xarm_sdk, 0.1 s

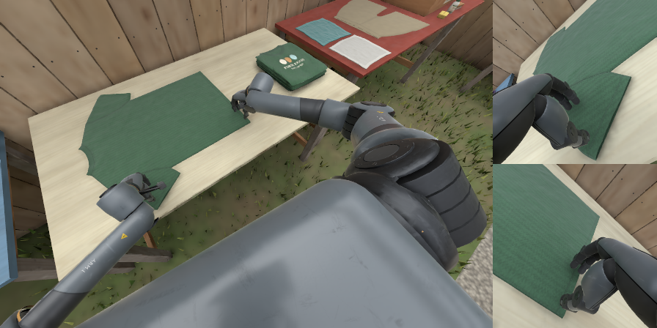R 654 -316 845, 0 0 -100, 99 15 0, 50, tips 17 14 123, 27 80 124, 6 80 124, -16 80 121. L 477 162 845, 0 1 -100, -99 -12 -1, 49, tips 17 -14 124, 27 -80 125, 6 -80 125, -16 -80 121. Base. Camera 107 -33 1451, 42 -24 -87, -50 -87 0
right.set_servo_cartesian([654.0, -315.7, 845.4, 179.9, 0.0, 98.8])
right.set_gripper_position(439)
right.move_thumb(17.0, 13.6, 123.5)
right.move_index(26.5, 79.5, 124.4)
right.move_middle(5.6, 79.8, 124.4)
right.move_ring(-15.6, 80.3, 121.2)
left.set_servo_cartesian([476.5, 162.0, 845.2, -179.6, 0.8, -83.1])
left.set_gripper_position(436)
left.move_thumb(17.0, -14.0, 123.6)
left.move_index(26.5, -79.6, 124.8)
left.move_middle(5.6, -79.8, 124.7)
left.move_ring(-15.6, -80.4, 121.1)
base.move(0.0, 0.0, 0.0)

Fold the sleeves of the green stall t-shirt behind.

right.set_servo_cartesian([654.6, -316.5, 842.4, 179.7, 0.1, 98.8])
right.set_gripper_position(442)
right.move_thumb(17.1, 13.2, 123.5)
right.move_index(26.4, 79.6, 124.3)
right.move_middle(5.6, 79.8, 124.3)
right.move_ring(-15.8, 80.1, 121.1)
left.set_servo_cartesian([476.6, 161.6, 842.7, -179.6, 0.7, -83.1])
left.set_gripper_position(443)
left.move_thumb(17.1, -12.9, 123.6)
left.move_index(26.6, -79.8, 124.8)
left.move_middle(5.6, -79.9, 124.7)
left.move_ring(-16.1, -81.0, 121.1)
